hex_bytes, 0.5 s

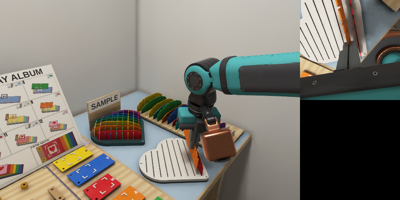R 145 410 549, 0 100 7, 100 0 8, 1. Base. Camera 482, 1 44 90, 100 -3 0

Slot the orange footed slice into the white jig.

8007F6882800800800FFD800800800
